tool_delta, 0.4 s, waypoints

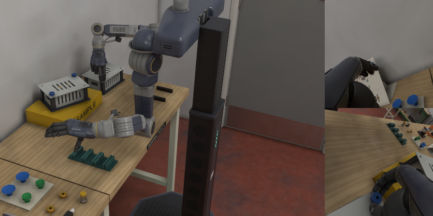R -268 1052 1938, 0 100 0, 10 0 -100, 21, tips 16 30 124, 24 65 125, 6 66 125, -9 40 58, -21 40 53. L -321 933 1233, -64 77 4, 76 64 -4, 96, tips 15 12 123, 21 -106 124, 4 -106 125, -13 -107 122, -28 -104 102. Base. Camera 2009, 2 54 84, 100 -4 0

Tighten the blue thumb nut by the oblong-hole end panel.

R500500501501500524483t500509498i499495499m500495499r499501506l500500504 L500500501 B500500500
